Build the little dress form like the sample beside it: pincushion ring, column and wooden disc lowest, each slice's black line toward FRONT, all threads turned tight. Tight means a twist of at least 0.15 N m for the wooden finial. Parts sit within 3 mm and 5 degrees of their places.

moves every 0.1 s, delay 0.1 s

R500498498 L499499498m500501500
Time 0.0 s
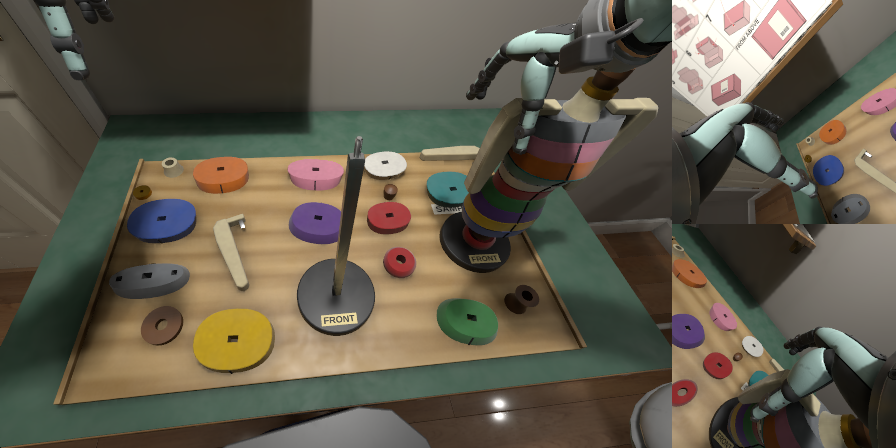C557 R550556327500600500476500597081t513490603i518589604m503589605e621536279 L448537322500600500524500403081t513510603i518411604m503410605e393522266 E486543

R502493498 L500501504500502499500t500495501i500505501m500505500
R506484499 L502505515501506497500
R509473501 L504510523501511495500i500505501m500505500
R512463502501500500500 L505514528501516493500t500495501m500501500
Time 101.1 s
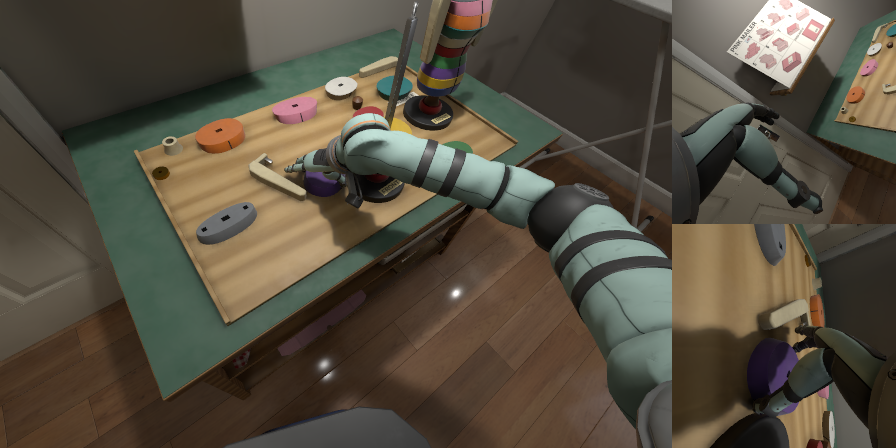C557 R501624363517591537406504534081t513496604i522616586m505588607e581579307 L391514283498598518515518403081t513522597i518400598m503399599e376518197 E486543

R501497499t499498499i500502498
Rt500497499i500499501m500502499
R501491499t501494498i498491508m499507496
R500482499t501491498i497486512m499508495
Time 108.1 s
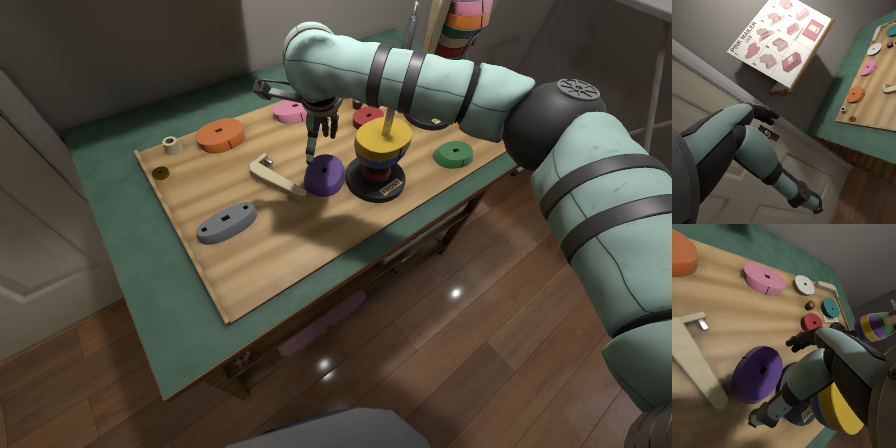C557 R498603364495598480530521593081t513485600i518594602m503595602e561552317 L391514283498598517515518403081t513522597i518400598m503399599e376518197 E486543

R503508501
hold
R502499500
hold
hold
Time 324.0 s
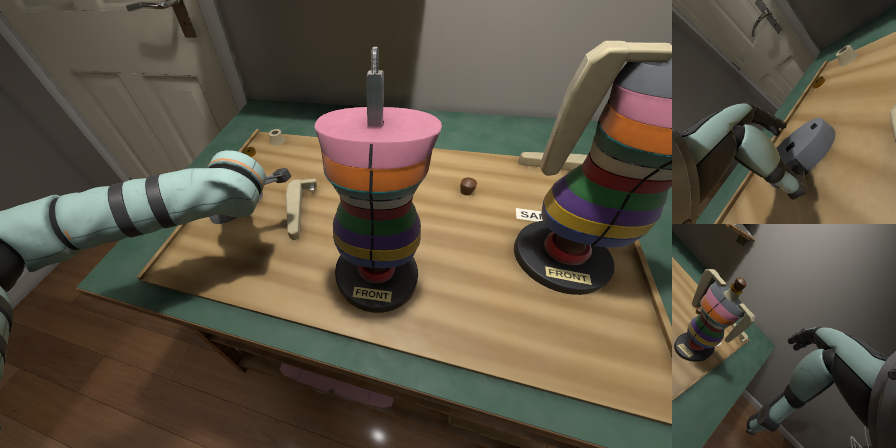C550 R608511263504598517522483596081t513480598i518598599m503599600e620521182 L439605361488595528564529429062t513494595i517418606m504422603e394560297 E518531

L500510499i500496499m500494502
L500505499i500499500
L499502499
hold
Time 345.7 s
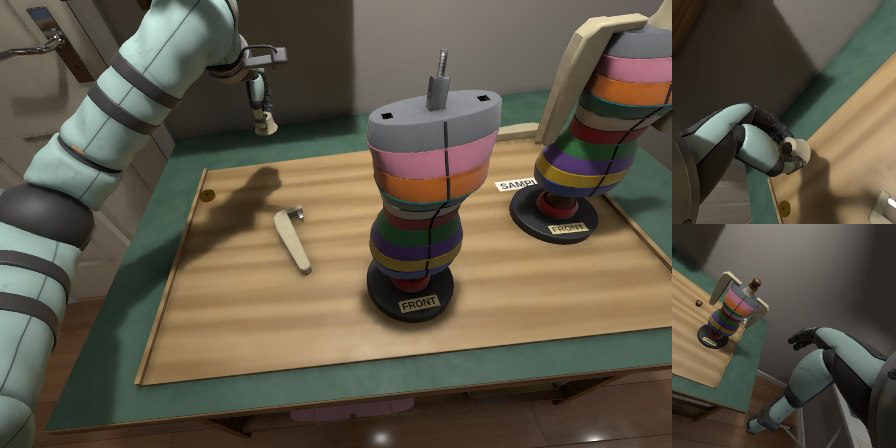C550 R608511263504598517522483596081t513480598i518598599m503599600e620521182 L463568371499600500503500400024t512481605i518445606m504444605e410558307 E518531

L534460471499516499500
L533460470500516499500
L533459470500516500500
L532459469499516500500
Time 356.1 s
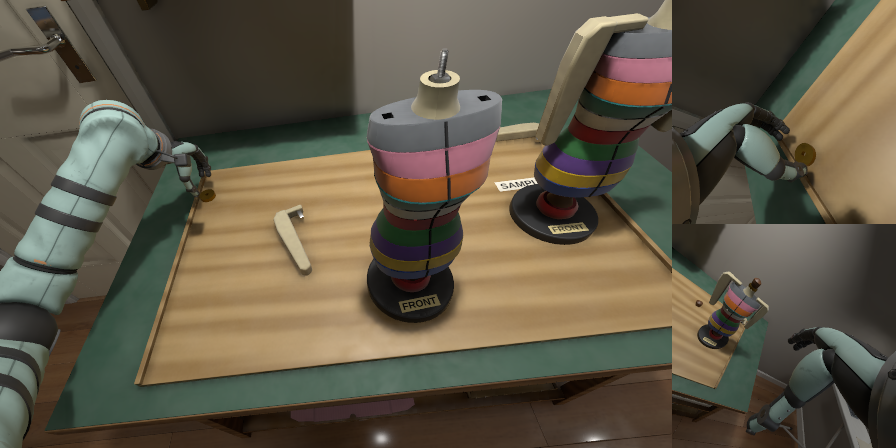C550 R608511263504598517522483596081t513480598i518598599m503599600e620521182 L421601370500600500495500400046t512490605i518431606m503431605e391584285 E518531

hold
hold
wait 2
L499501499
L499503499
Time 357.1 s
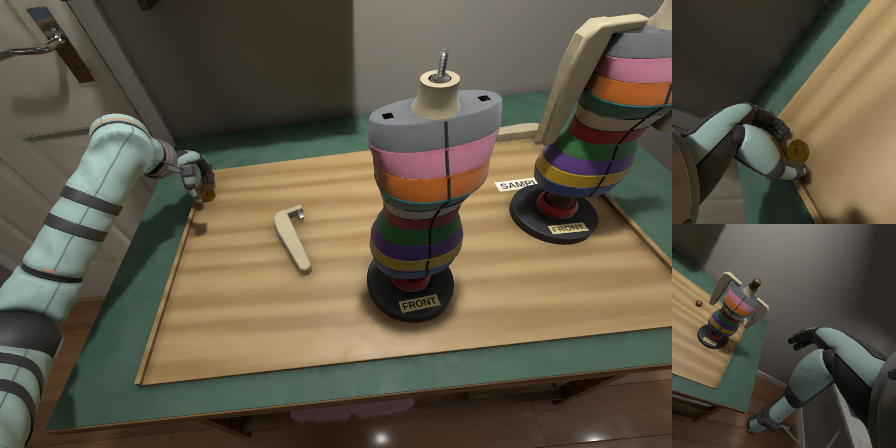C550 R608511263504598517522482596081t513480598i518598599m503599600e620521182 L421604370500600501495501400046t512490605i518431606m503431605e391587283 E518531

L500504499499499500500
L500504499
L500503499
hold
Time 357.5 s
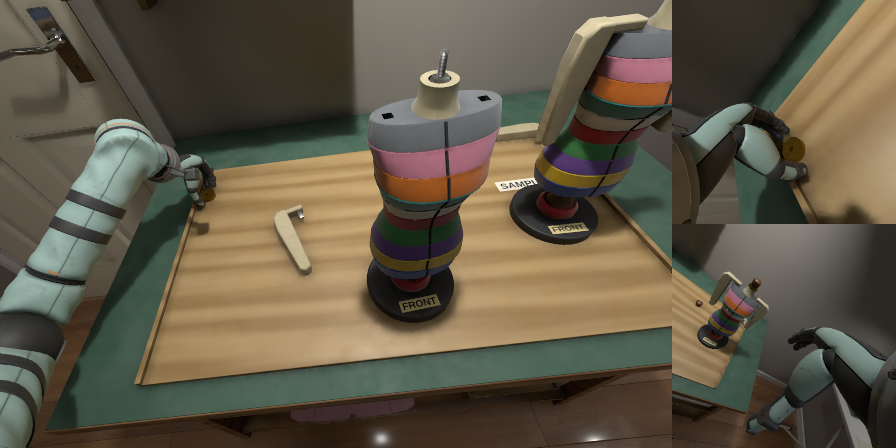C550 R608511263504598517522482596081t513480598i518598599m503599600e620521182 L421607370500600500496500400046t512490605i518431606m503431605e392588283 E518531

hold
hold
Lt500495500i500505500m500505500
hold
Lt500495500m500505500
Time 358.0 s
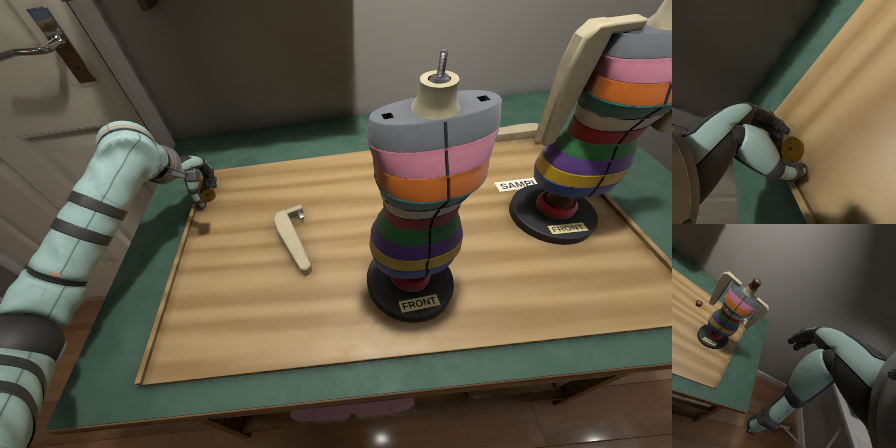C550 R608511263504598517522482596081t513480598i518598599m503599600e620521182 L421607371500600500496500400045t512489605i518432606m503432605e392588283 E518531

Lt500496500i500506500m500505500
Lt500496500m500505500
Lt500496500i500506500m500505500
Lt500496500i500507499m500505500
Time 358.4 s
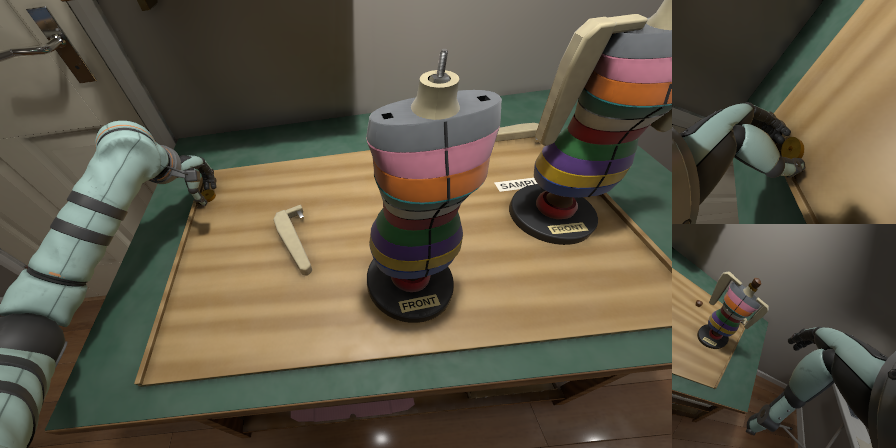C550 R608511263504598517522482596081t513480598i518598599m503599600e620521182 L421607371500600500496500400034t513484605i518436606m503439605e392588283 E518531

Lt500496500i500508499m500505500
Lt500501500m501500500
Lt500498500i500501500m500501500
Lt500492498i499503499m500502499
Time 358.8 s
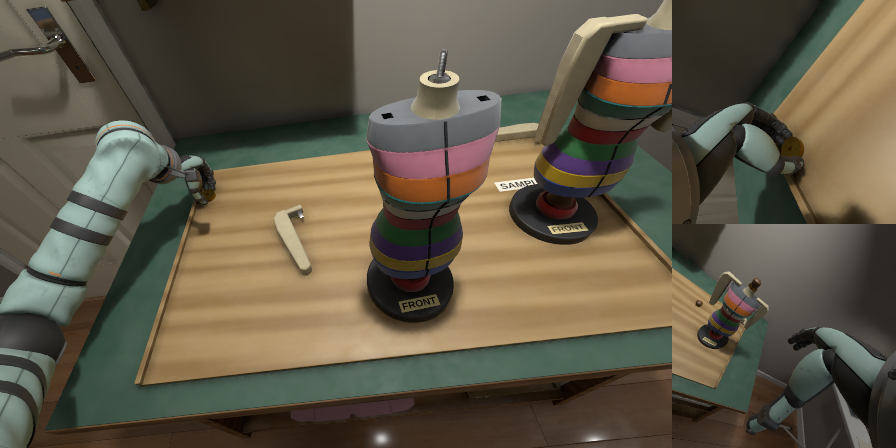C550 R608511263504598517522482596081t513480598i518598599m503599600e620521182 L421607371500600500496500400028t513482605i518442605m503442606e392588283 E518531

Lt501487497i499505498m500504498
Lt501486496i499507498m500505498
Lt501487497
Li500507499
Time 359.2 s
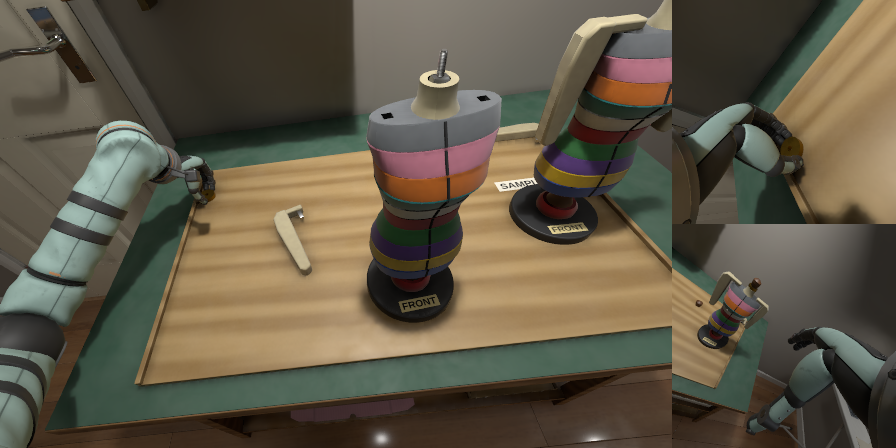C550 R608511263504598517522482596081t513480598i518598599m503599600e620521182 L421608370500600500496500400026t513480604i517442605m503442605e392588283 E518531

hold
hold
L499488499
L502476499500501500500e502492508
L513468501500507500500t500492499i500505499m500504500e506489514
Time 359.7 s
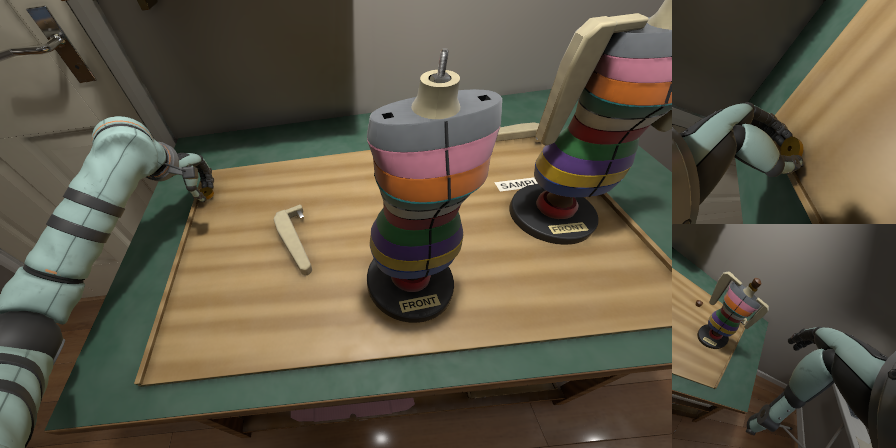C550 R608511263504598517522483596081t513480598i518598599m503599600e620521182 L421604370500600500495500400026t513480604i518442605m503442605e392587283 E518531

L525465501500513500500t500491498m500504499e509486518
L535461499500516500500t500490498i500506499e512484521
L541459496500515500500t501488497i500507498m501505498
L542459492500514500500
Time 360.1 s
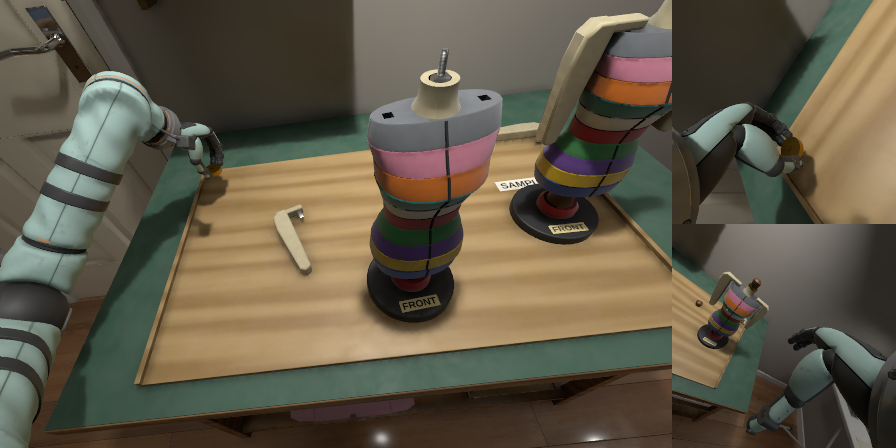C550 R608511263504598517522482596081t513480598i518598599m503599600e620521182 L433589370500600500476500403026t513481604i518442605m503442605e395581290 E518531

L541458489500514500500i499507498
L541458486500513499500
L541458484500512499500
L540458482500512499500e519478518
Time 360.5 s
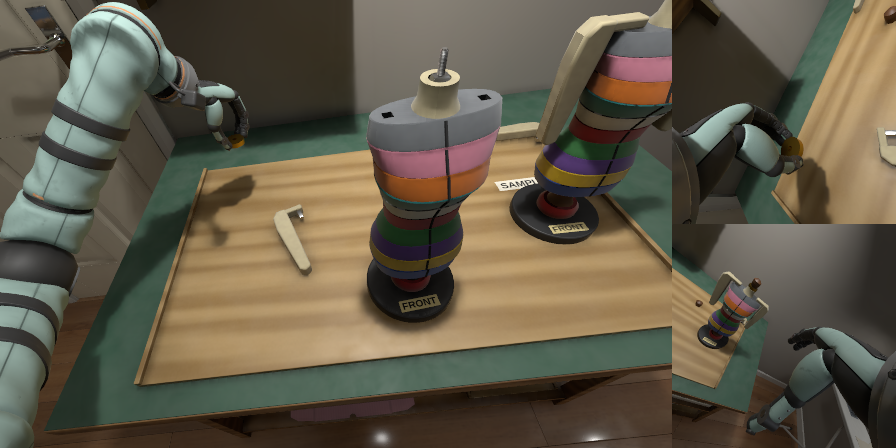C550 R608510263504598517522482596081t513480598i518598599m503599600e620521182 L451572366499600500458500409026t513481604i518443605m504442605e400571299 E518531

L539459480500511499500e520477517
L538460477500511499500e520475515
L538460475500511499500e520473514
L537460474500511499500e522472513
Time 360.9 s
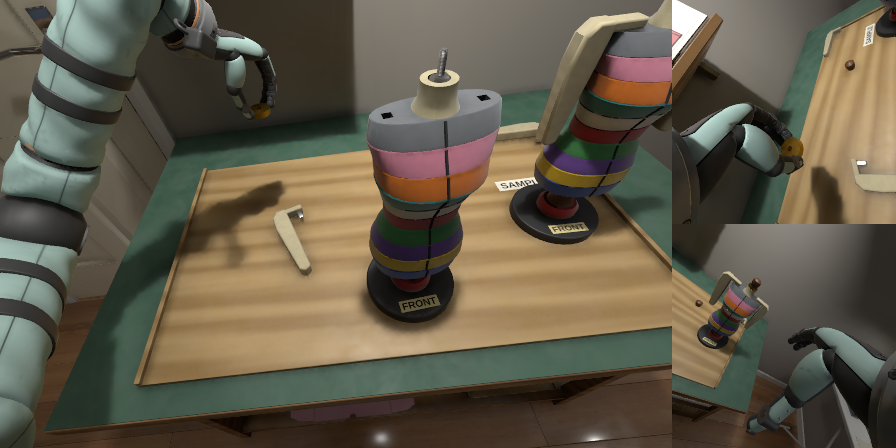C550 R608511263504598517522483596081t513480598i518598599m503599600e620521182 L468554357500600500443500418026t513481604i518443605m504443605e408560306 E518531

L537462473500511500500e523472511
L537463471500511500500e524471509
L536464469500510499500e525472508
L536465467500510499500e526473506
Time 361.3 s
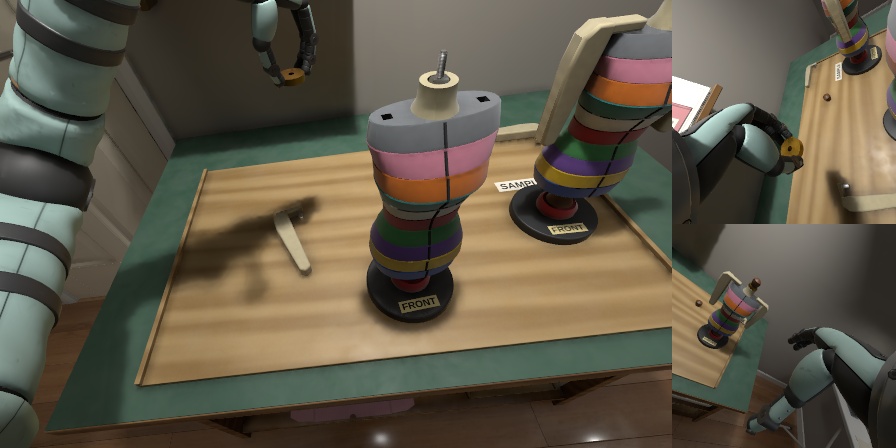C550 R608511263504598517522483596081t513480598i518598599m503599600e620521181 L483540347499600501431500427026t513481604i518443605m504443605e417547311 E518531

L536467466499510499500e528472504
L536468464499509499500e528473502
L535472463500508499500e530475501
L534476463500508499500e529477499
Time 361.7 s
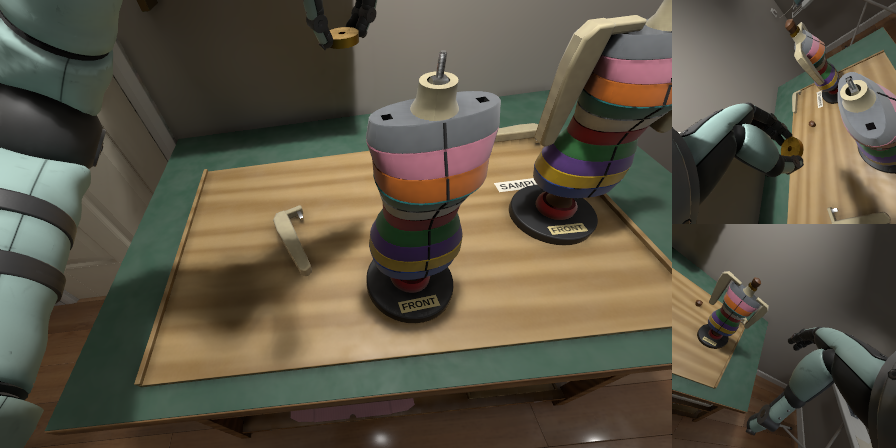C550 R608511263504598517522483596081t513480598i518598599m503599600e620521182 L501525330499600500421500439026t513481604i518443605m504443605e428533312 E518531

L532480463500507499500e527478497
L527485466500505500500e523485497
L521491472e519492498
L511500484499501499500
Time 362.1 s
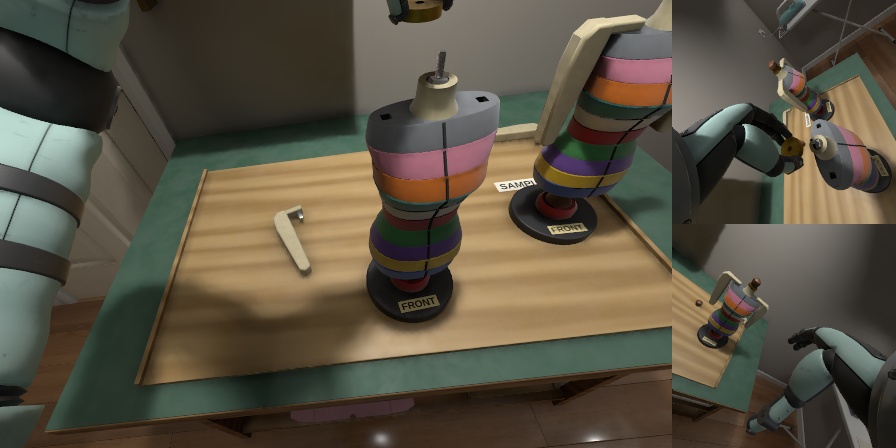C550 R608511263504598517522483596081t513480598i518598599m503599600e620521182 L514518315499600501416499446026t513481604i518443605m504443605e440523311 E518531

L503507494t501490498i500505499
L499506498t501491498i500504499m500504499
hold
hold
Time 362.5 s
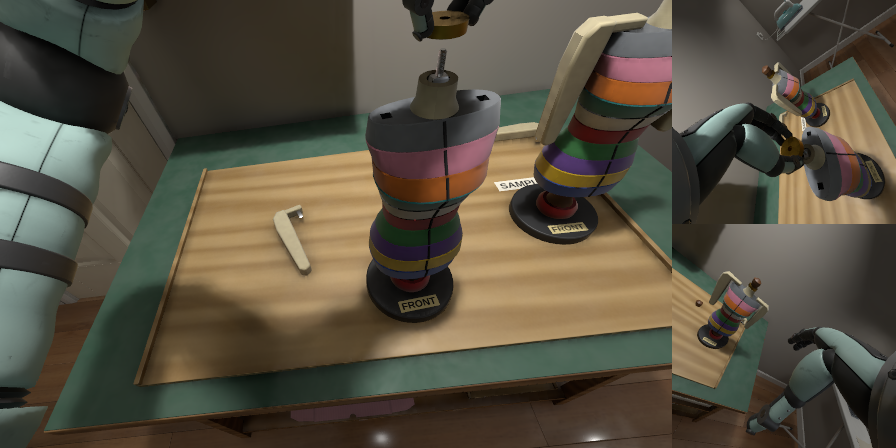C550 R608511263504598517522483596081t513480598i518598599m503599600e620521182 L517520312500600500415500447026t513481604i518442605m504442605e442523311 E518531

hold
hold
hold
L497499500
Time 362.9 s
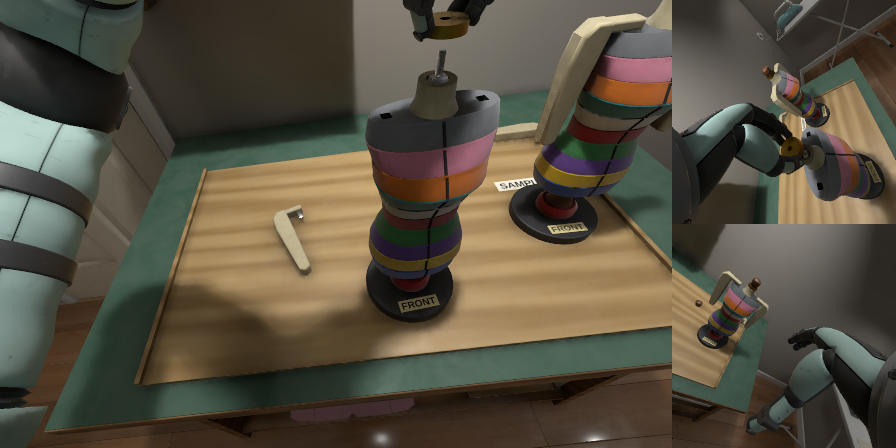C550 R608511263504598517522482596081t513480598i518598599m503599600e620521182 L517520312500600500415500447026t513481604i518442605m503442605e442524311 E518531

L497499500
L498499500
hold
hold
L500500498503501500500
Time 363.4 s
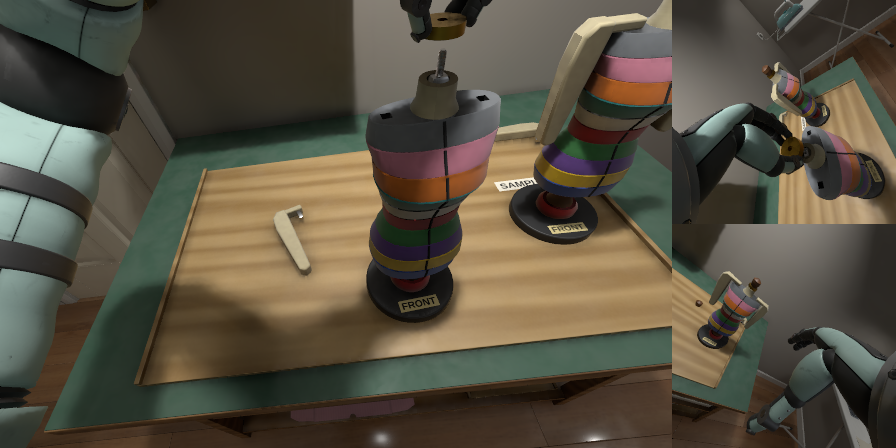C550 R608511263504598517522482596081t513480598i518598599m503599600e620521182 L516520312500600500415500447026t513481604i518442605m503442605e442524311 E518531

L501501498505501500500
L501503498504500500500
L499505499
hold
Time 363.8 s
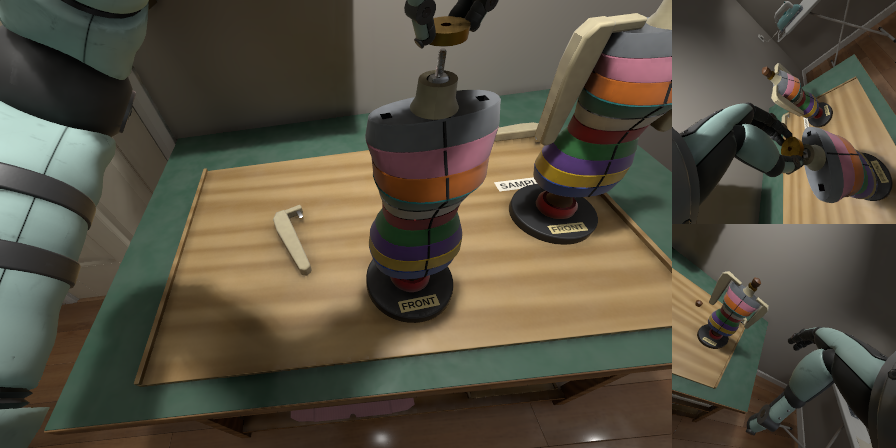C550 R608511263504598517522482596081t513480598i518598599m503599600e620521182 L517521312500600504415502448026t513481604i518442605m503442605e442525311 E518531

L498500500
hold
hold
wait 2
L499498499500500499500
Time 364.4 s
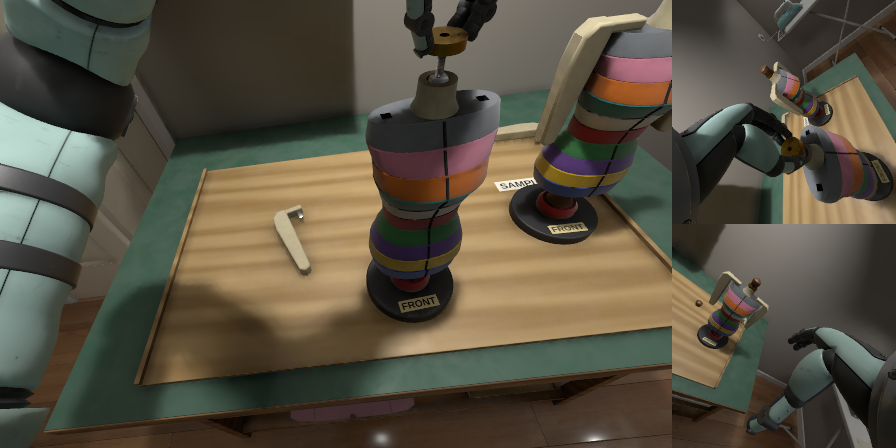C550 R608511263504598517522482596081t513480598i518598599m503599600e620521182 L517522312500600505415502447026t513481604i518442605m503442605e442526312 E518531

L499498499499500499500
L499500499
L498502499
L498504499500500499500
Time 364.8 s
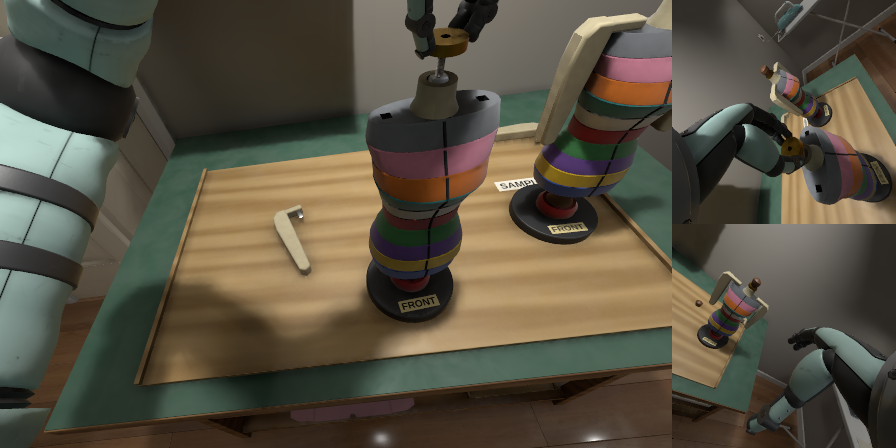C550 R608511263504598517522482596081t513480598i518598599m503599600e620521182 L517523312500600504415502447026t513481604i518442605m503442605e442526312 E518531

L499507499
L499509499
L498508499
L498504499
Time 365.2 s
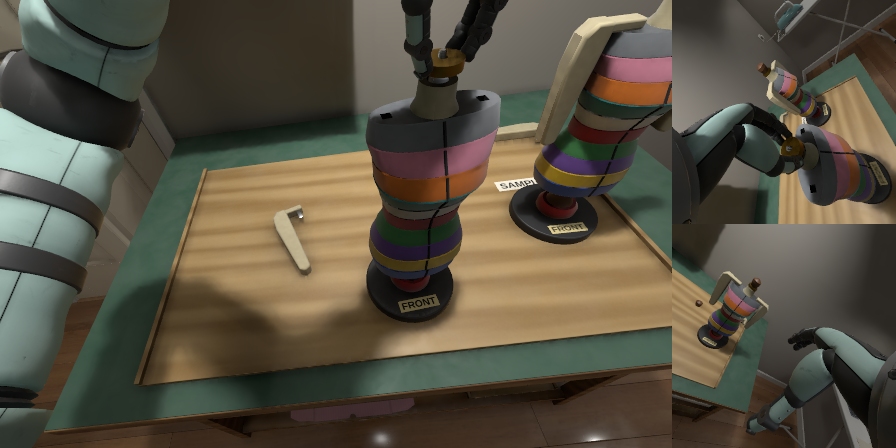C550 R608511263504598517522482596081t513480598i518598599m503599600e620521182 L517527312501600504415503447026t513481604i518442605m503442605e441529312 E518531

L499500499
hold
hold
Lt500494499i500503499m500503499
L498498499t500498500i500501500m500501500
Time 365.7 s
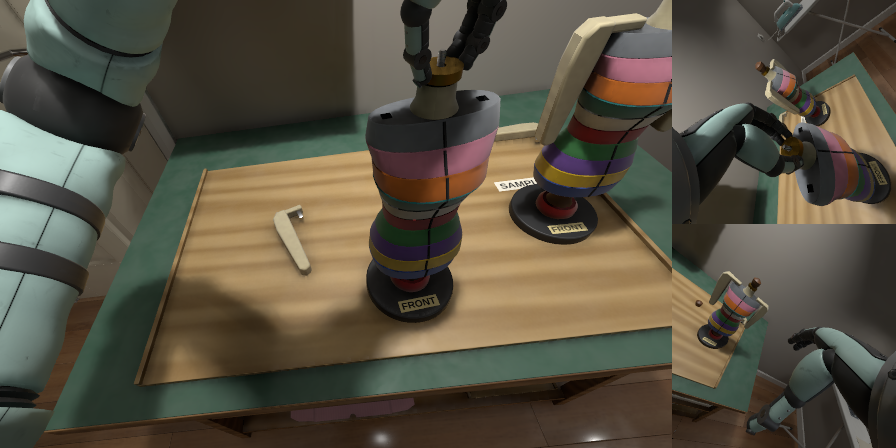C550 R608511263504598517522482596081t513480598i518598599m503599600e620521182 L517528312501600504415503447026t513481604i518442605m503442605e441530313 E518531

Lt500501500i500499500m500499500
Lt500501500i500499500m500499500
L499497499t500502500i500498500m500498500
L499496499t500502500i500497500m500497500
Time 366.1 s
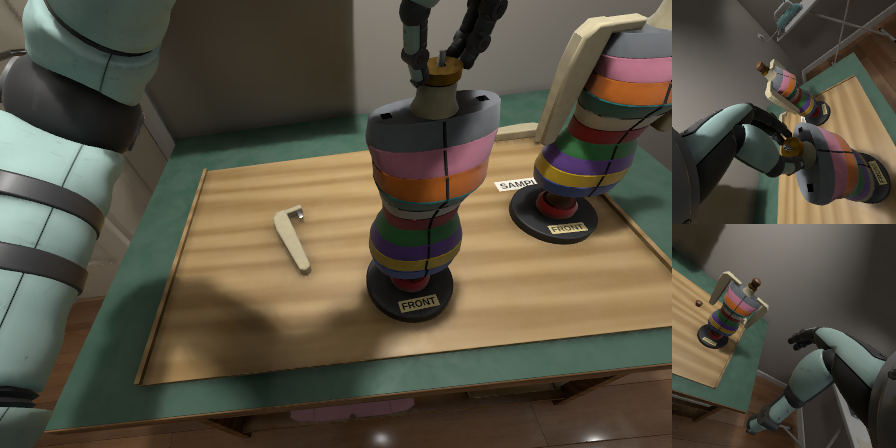C550 R608511263504598517522482596081t513480598i518598599m503599600e620521182 L517527312501600504415503447029t513482604i518441605m503441606e441530313 E518531

L498491499t500505500i500494500m500493500
L498485499t500505500i500494500m500493500e505492498
L498480498e507489497
L499479498e506489497
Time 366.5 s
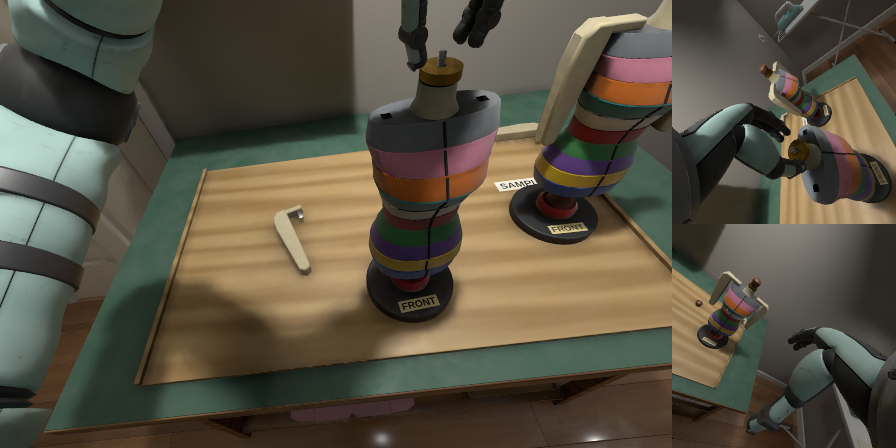C550 R608511263504598517522482596081t513480598i518598599m503599600e620521182 L517523312501600504415503447040t513487605i518435605m503434606e441527312 E518531

L499482498
L498487499
L498492499
hold
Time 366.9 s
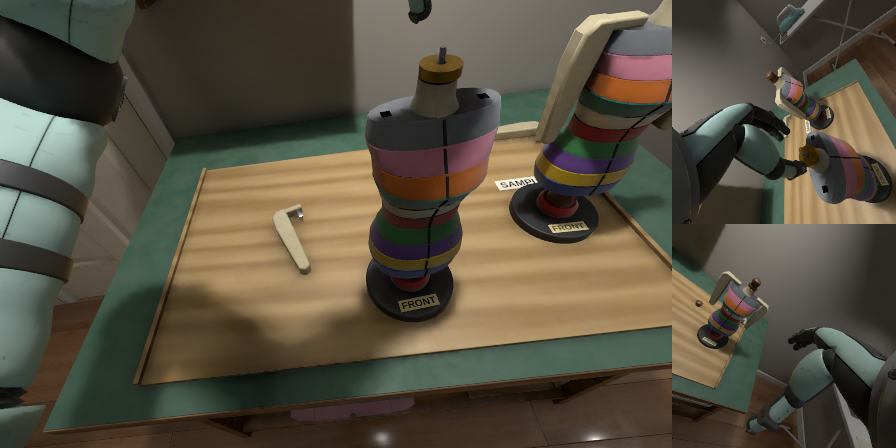C550 R608510263504598517522482596081t513480598i518598599m503599600e620521182 L517516311501600504415503447042t513488605i518434605m503433606e443522310 E518531

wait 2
Lt500501500i499498500m500501499
Lt500506501i498493501m500510495
Lt500513501i497485501m501522483
Lt500519499i496484499m502527468
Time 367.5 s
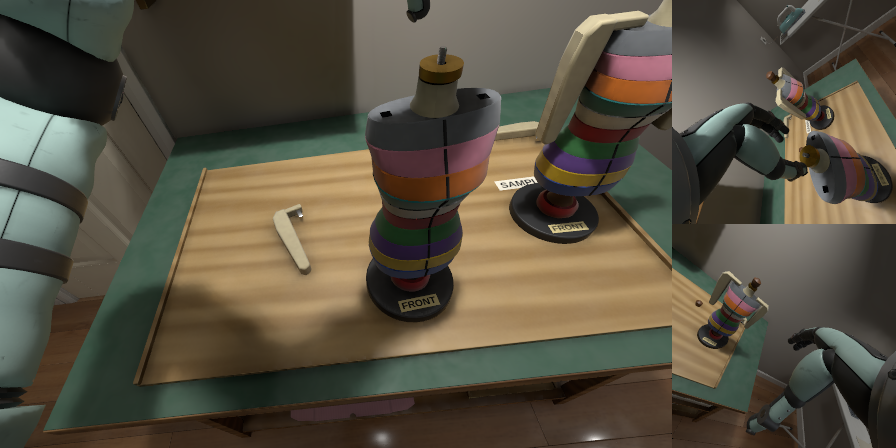C550 R608510263504598517522482596081t513480598i518598599m503599600e620521182 L517516311501600504415503447045t512492605i517429606m503439602e443521310 E518531

Lt500516498i496486497m501519465
Lt500510498i498492498m501508476
hold
Lm500501496
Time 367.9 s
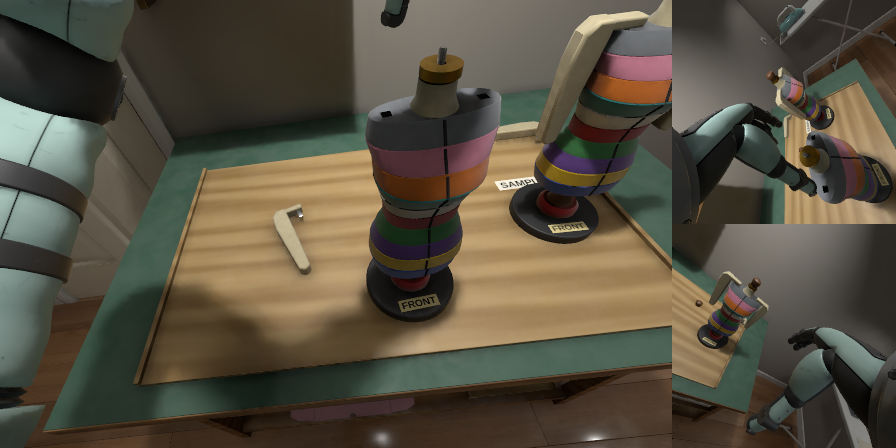C550 R608510263504598517522482596081t513480598i518598599m503599600e620521182 L517516311501600504415503447060t512509604i513412604m505463565e443521310 E518531

hold
L502497503t500495501i499505501
L510494508t500489501i499510501
L516492517t500488501i500511501
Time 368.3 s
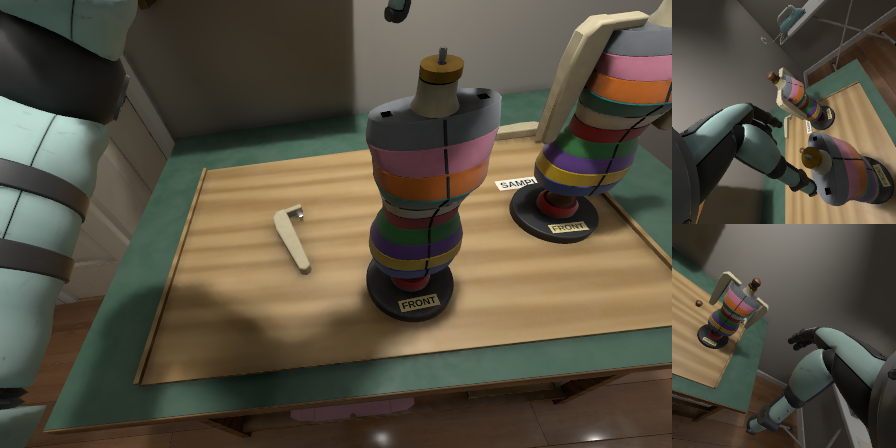C550 R608510263504598517522482596081t513480598i518598599m503599600e620521182 L518515312501600504415503447056t513507604i513415605m505464563e444521310 E518531

L518492529500499500500t500488500i500513500
L512500538t500489500i500512500e522510501
L501514543500499500500t500498500i500502500m500500499e513523505
L495528545499498500500t501493500i501507500m500500498e508532508
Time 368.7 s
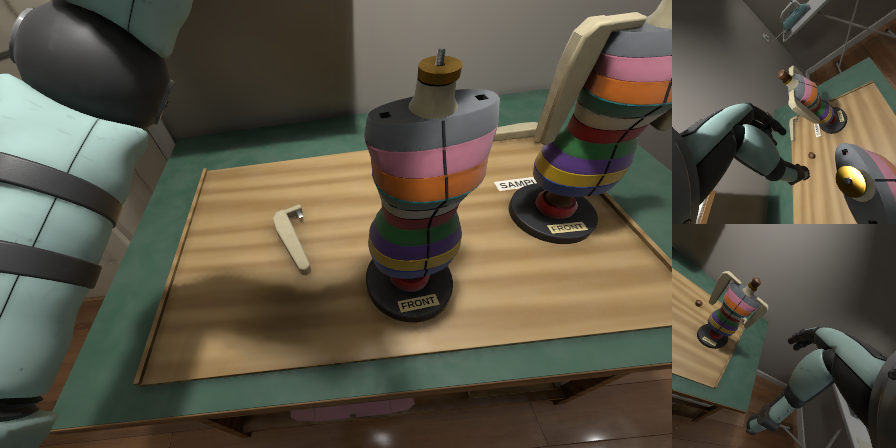C550 R608511263504598517522482596081t513480598i518598599m503599600e619521182 L525515326500600503415502447033t513493605i512430605m505464563e452522310 E518531

L496537542t500497500i500502500m500499500
L501541538500499500500
L506541534500499500500i500503500m500500501
L510543530500498500500i500499500
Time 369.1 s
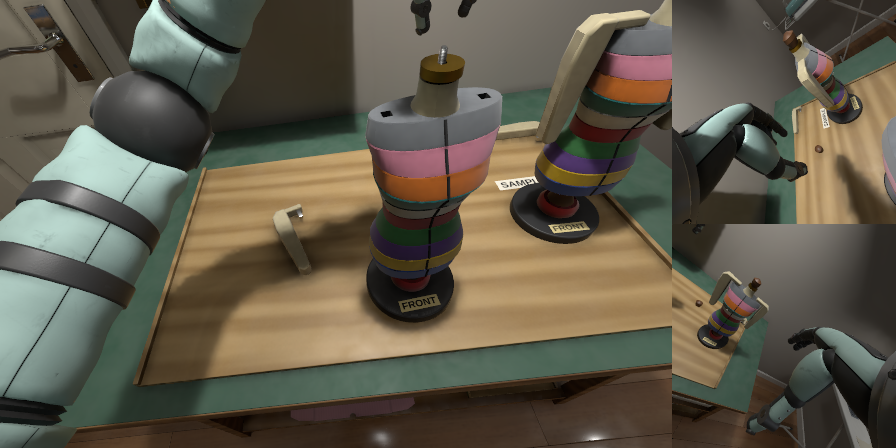C550 R608510263504598517522483596081t513480598i518598599m503599600e620521182 L525531344500600501416500445029t513489605i513433605m505463562e455536312 E518531

L513544529i500499500
L515544528i500499500
L518545526500499500500
L520546524
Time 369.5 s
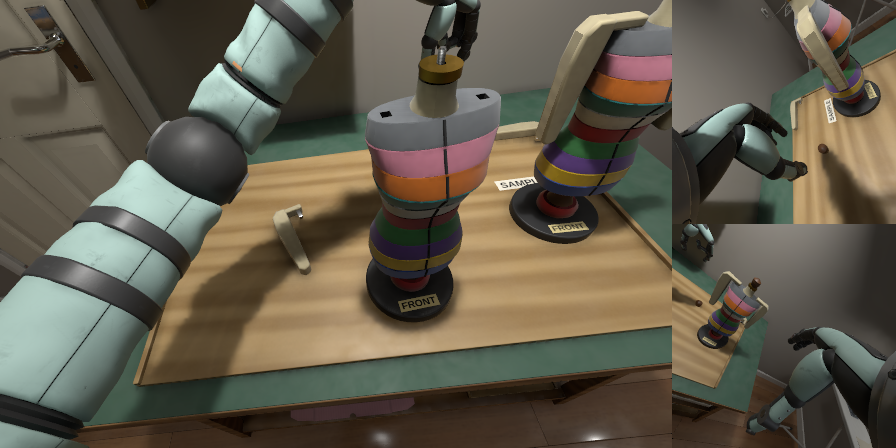C550 R608510263504598517522482596081t513480598i518598599m503599600e620521182 L532551357500600500417500444029t513489605i513432605m505463563e460547312 E518531

L520546522501499499500
L519545519501499499500
L517544516
L513540511
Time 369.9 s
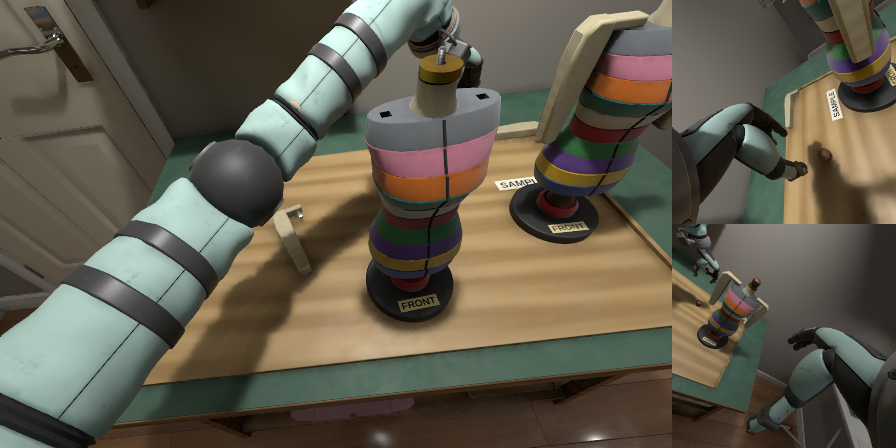C550 R608510263504598517522482596081t513480598i518598599m503599600e620521182 L541572367499600499418499443029t513489605i513433605m505463563e469552309 E518531

L508535506
L504527503
L501519501
L499512499
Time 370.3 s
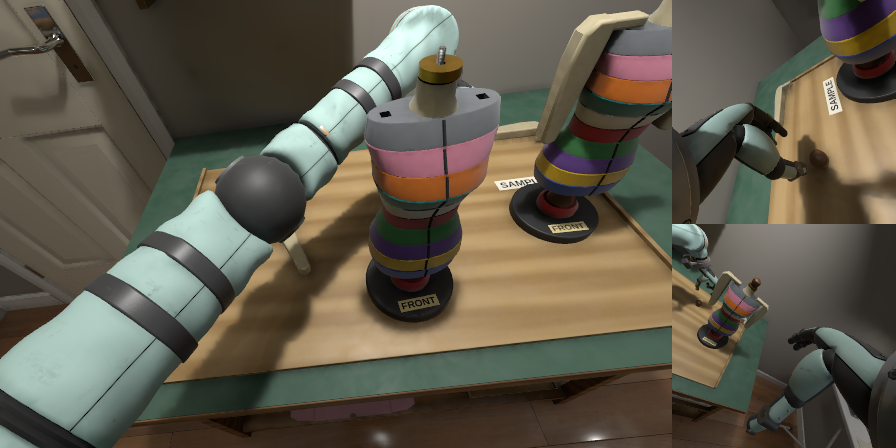C550 R608510263504598517522482596081t513480598i518598599m503599600e620521182 L545587370500600500418500443029t513489605i513433605m505463563e474555307 E518531

hold
hold
hold
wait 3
L498498497
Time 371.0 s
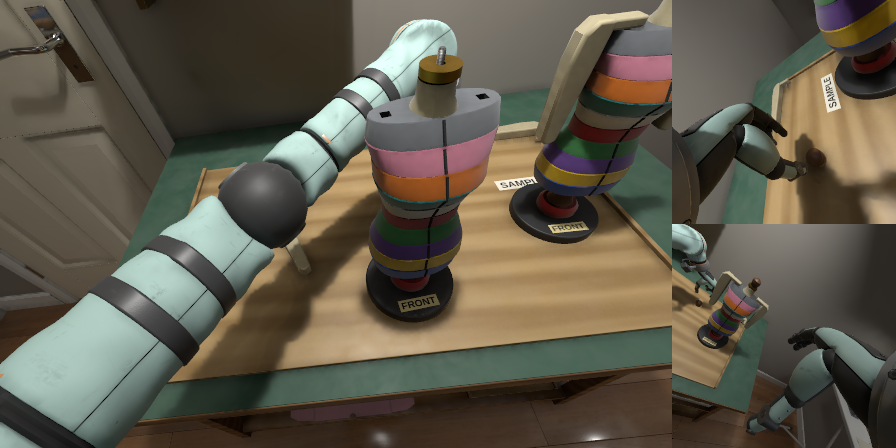C550 R608510263504598517522482596081t513480598i518598599m503599600e620521182 L545589370500600500418500443029t513489605i513433605m505463563e474557306 E518531

hold
hold
hold
L498507498
L498517497
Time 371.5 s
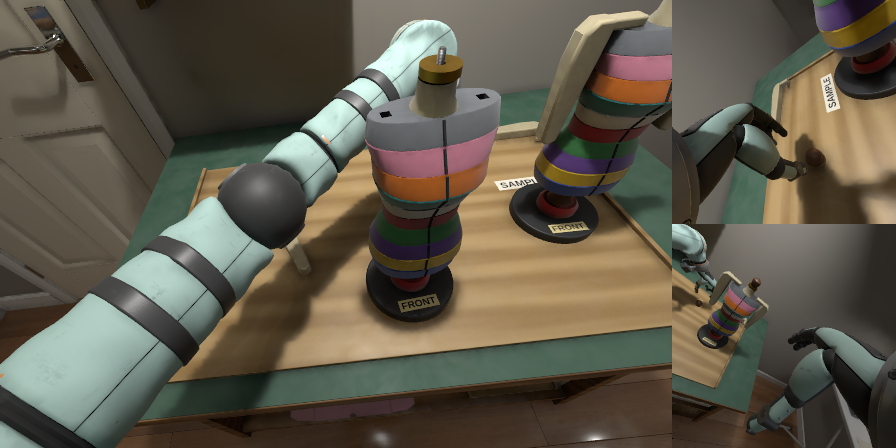C550 R608510263504598517522482596081t513480598i518598599m503599600e620521182 L545589370500600500418500443029t513489605i513433605m505463563e474558306 E518531

L498524498
L498525498
L498521498
L498514498
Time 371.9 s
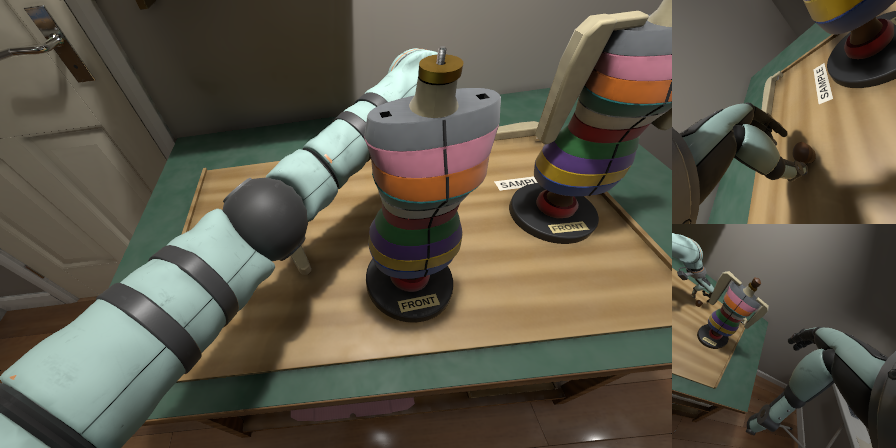C550 R608510263504598517522482596081t513480598i518598599m503599600e620521182 L545598370500600500418500443029t513489605i513433605m505463563e473563306 E518531

L498506498
L498501498
hold
hold
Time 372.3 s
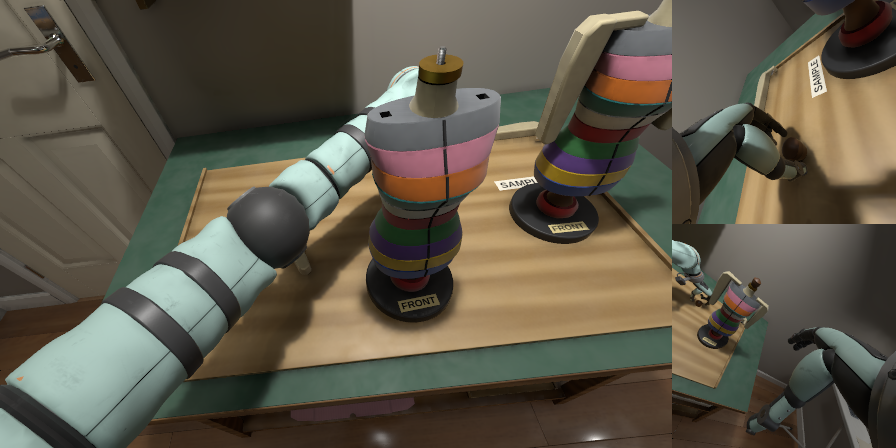C550 R608510263504598517522482596081t513480598i518598599m503599600e620521182 L545603370500600500418500443029t513489605i513433605m505463563e474565305 E518531

Lt500497500i500503500
L498499498t500495500i500505500
Li500505500
Lt500495500i500505500
Lt500495500i500505500
